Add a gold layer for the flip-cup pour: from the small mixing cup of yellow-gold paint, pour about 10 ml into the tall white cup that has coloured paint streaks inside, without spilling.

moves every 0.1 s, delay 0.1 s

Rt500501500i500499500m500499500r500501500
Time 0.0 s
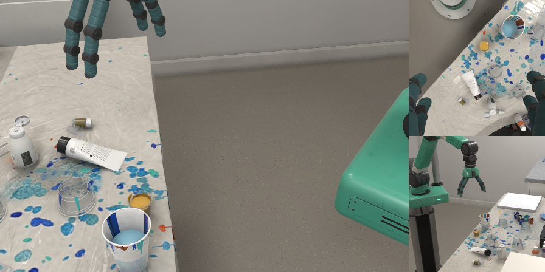C539 R471585408500600500441500419126t518426647i518574647m482574647r482426647e543504396

R500503499499500499500t500512500i500488500m500488500r500512500
R500507499498501499500
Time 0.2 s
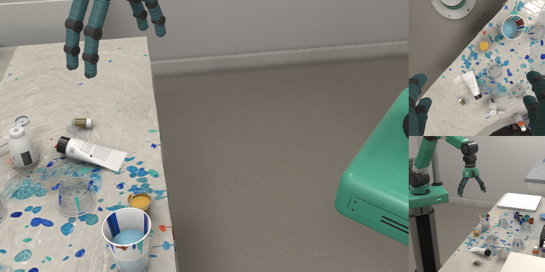C539 R471586407500600500441500419125t518430647i518570647m482570647r482430647e543504396

R499514498497502497500t500510499i500489499m500489499r500511499
R499519498495503496500t500507499i500490499m500490499r500510499
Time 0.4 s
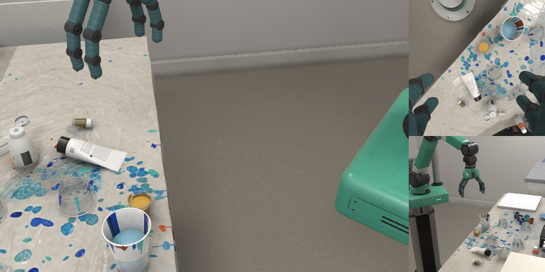C539 R471587407501600498440499420109t518437647i518562647m482562647r482438647e543505396

R498526498494504495500t500506500i500489500m500489500r500511500
R497531500492504494500t500506500i500488500m500488500r500512500
